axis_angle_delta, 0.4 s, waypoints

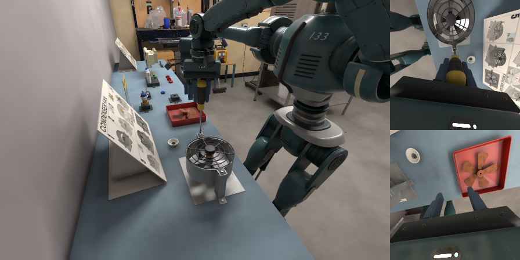R 410 -273 180, 0 -1 -100, -2 -100 1, 58. L 431 -39 262, 2 3 -100, 94 -35 1, 29. Base. Camera 623 483 508, -26 -79 -56, -95 31 0

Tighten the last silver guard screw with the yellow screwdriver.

right position: 0.0 0.0 0.0; rotation: 0.36 -0.69 0.63 0.8
left position: 0.0 0.0 -0.8; rotation: 0.01 0.00 -1.00 35.5; gripper: 0.0
base: 0.0 0.0 0.0
